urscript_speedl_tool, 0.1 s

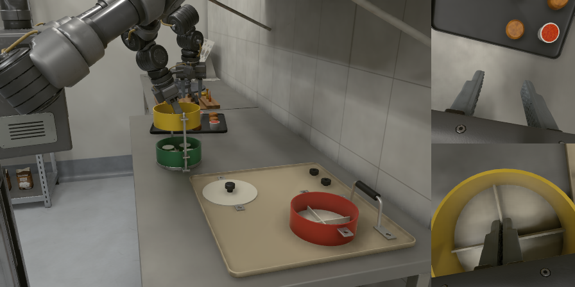R -112 330 1146, 37 92 14, 33 1 -95, 3. L -92 310 1390, -1 99 17, 100 0 5, 49. Base. Camera 484, 0 35 94, 100 0 0

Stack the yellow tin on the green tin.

speedl(in_tool([-0.040, 0.001, 0.090, 0.00, 0.00, 0.00]), a=5) # right
rq_move(255) # right
speedl(in_tool([0.000, 0.000, 0.000, 0.00, 0.00, 0.00]), a=5) # left
rq_move(141) # left
set_base([0.000, 0.000, 0.00])
